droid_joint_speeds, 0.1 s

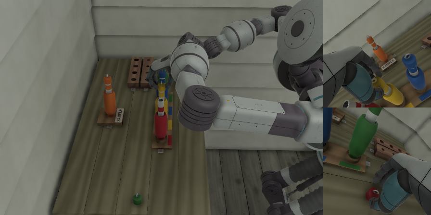R joints -36 83 60 131 48 -64 64, 568 -487 50, 0 -1 -100, 94 -33 0, 40, tips 22 28 153, 34 88 155, 9 89 154. L joints 139 14 -92 107 65 -85 89, 688 -186 237, 2 -1 -100, -99 10 -2, 27, tips 21 -34 153, 34 -81 154, 9 -82 153. Torso joints 311. Base. Camera 626 1314 1240, 3 -80 -60, -100 -4 0

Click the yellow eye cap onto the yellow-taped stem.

[-0.04, 0.04, -0.12, -0.06, -0.12, 0.12, 0.09, 0.72, 0.000, 0.000, 0.000, 0.000, -0.016, 0.000, 0.000, -0.015, 0.000, -0.01, 0.00, 0.00, -0.01, 0.00, 0.00, -0.01, 0.78, 0.000, 0.000, 0.000, 0.000, 0.000, 0.000, 0.000, 0.000, 0.000, 0.001, 0.000, 0.000, 0.00]
